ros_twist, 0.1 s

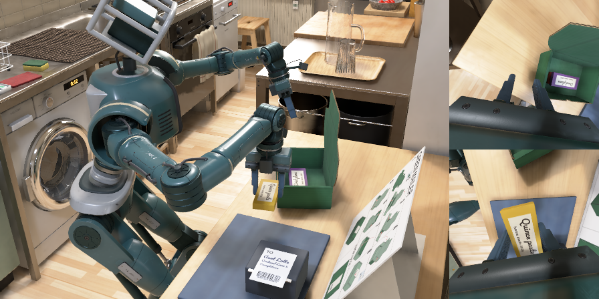R 421 -240 939, 0 -1 -100, 98 -17 0, 54. L 504 207 959, 34 -17 -92, -1 -98 18, 36. Base. Camera 402 -1393 1682, -7 88 -47, 100 7 -2

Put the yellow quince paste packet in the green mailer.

right_twist: {linear: {x: 0.128, y: 0.241, z: -0.004}, angular: {x: 0.00, y: -0.01, z: 0.19}}
right_gripper: {position: 0.043}
left_twist: {linear: {x: 0.000, y: 0.000, z: 0.000}, angular: {x: 0.00, y: 0.00, z: 0.00}}
left_gripper: {position: 0.036}
cmd_vel: {linear: {x: 0.000, y: 0.000}, angular: {z: 0.00}}
